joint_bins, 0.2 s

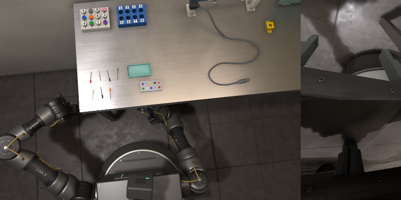R joints 68 -9 -141 50 -73 38 126, 373 -159 16, -61 -27 -74, 41 -91 0, 1. L joints 127 42 -127 114 -71 24 161, 464 331 388, -7 -1 -100, 8 -100 0, 110. Torso joints 84. Camera 271 -53 1744, 17 -3 -99, -11 -99 1

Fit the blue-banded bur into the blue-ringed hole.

128 128 128 128 128 128 128 7 128 128 128 128 128 128 128 255 128
